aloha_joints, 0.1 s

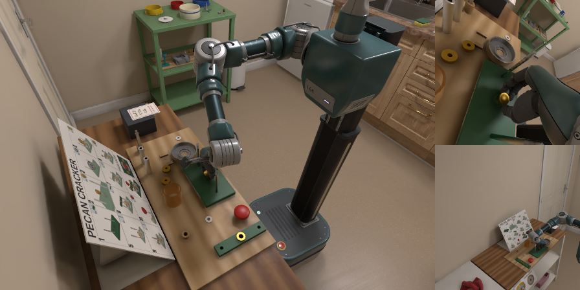R joints 90 6 -110 83 -90 107 -4, 493 3 53, 0 0 -100, -16 -99 0, 13, tips 8 33 123, 25 65 126, 5 58 124, -10 43 56, -22 42 51. Torso joints 719. Base. Camera 728 528 746, -32 -64 -70, -90 44 2
[1.578, 0.099, -1.916, 1.442, -1.572, 1.871, -0.076, 0.14, 0.008, 0.033, 0.123, 0.025, 0.065, 0.126, 0.005, 0.058, 0.124, -0.010, 0.043, 0.056, -0.022, 0.042, 0.051, 0.719, 0.000, 0.000, 0.000]

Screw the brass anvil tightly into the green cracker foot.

[1.579, 0.101, -1.916, 1.441, -1.575, 1.870, -0.080, 0.19, 0.010, 0.029, 0.123, 0.025, 0.068, 0.125, 0.005, 0.063, 0.124, -0.011, 0.043, 0.055, -0.022, 0.042, 0.051, 0.719, 0.000, 0.000, 0.000]
